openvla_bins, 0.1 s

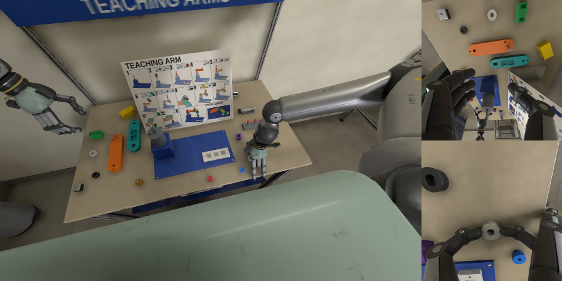R 197 88 719, 0 51 86, 23 84 -50, 27, tips 0 -25 128, 23 94 136, 0 20 129, -23 94 136. L -474 -70 521, 27 48 84, -1 -87 50, 59, tips 0 39 145, 23 -38 146, 0 -38 146, -23 -37 147. Base. Camera 1487, 0 -51 -86

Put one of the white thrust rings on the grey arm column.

128 126 125 128 128 128 25 128 128 128 128 127 128 128 128 128 128 127 128 128 128 128 128 128 128 119 128 128 128 128 128 128 128 128 128 128 128 128 128 128 128
